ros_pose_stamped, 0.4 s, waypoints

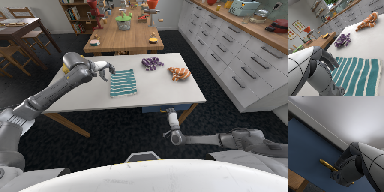R 491 -229 705, 82 0 -57, 57 0 82, 0, tips 17 42 133, 21 52 133, 5 49 133, -12 53 131. L 657 184 964, 15 -10 -98, -80 57 -18, 54, tips 13 -16 134, 25 -86 135, 7 -86 135, -12 -86 131. Base. Camera 130 -7 1413, 60 -5 -80, -9 -100 0
right_pose: {position: {x: 0.4908, y: -0.2287, z: 0.7049}, orientation: {x: 0.625, y: 0.628, z: 0.327, w: 0.328}}
right_gripper: {position: 0.0000}
right_thumb: {thumb_x: 0.0172, thumb_y: 0.0421, thumb_z: 0.1331}
right_index: {index_x: 0.0209, index_y: 0.0521, index_z: 0.1334}
right_middle: {middle_x: 0.0052, middle_y: 0.0486, middle_z: 0.1330}
right_ring: {ring_x: -0.0116, ring_y: 0.0531, ring_z: 0.1305}
left_pose: {position: {x: 0.6569, y: 0.1840, z: 0.9636}, orientation: {x: -0.458, y: 0.884, z: -0.078, w: 0.042}}
left_gripper: {position: 0.0542}
left_thumb: {thumb_x: 0.0128, thumb_y: -0.0156, thumb_z: 0.1342}
left_index: {index_x: 0.0250, index_y: -0.0860, index_z: 0.1351}
left_middle: {middle_x: 0.0066, middle_y: -0.0860, middle_z: 0.1352}
left_ring: {ring_x: -0.0117, ring_y: -0.0864, ring_z: 0.1311}
base: {forward: 0.0000, left: 0.0000, turn_left: 0.000}

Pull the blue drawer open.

right_pose: {position: {x: 0.4839, y: -0.2284, z: 0.7081}, orientation: {x: 0.626, y: 0.628, z: 0.327, w: 0.327}}
right_thumb: {thumb_x: 0.0212, thumb_y: 0.0739, thumb_z: 0.1182}
right_index: {index_x: 0.0211, index_y: 0.0375, index_z: 0.1264}
right_middle: {middle_x: 0.0055, middle_y: 0.0439, middle_z: 0.1300}
right_ring: {ring_x: -0.0115, ring_y: 0.0503, ring_z: 0.1295}
left_pose: {position: {x: 0.6564, y: 0.1842, z: 0.9638}, orientation: {x: -0.458, y: 0.884, z: -0.078, w: 0.042}}
left_gripper: {position: 0.0544}
left_thumb: {thumb_x: 0.0123, thumb_y: -0.0158, thumb_z: 0.1342}
left_middle: {middle_x: 0.0069, middle_y: -0.0862, middle_z: 0.1355}
left_ring: {ring_x: -0.0116, ring_y: -0.0872, ring_z: 0.1312}
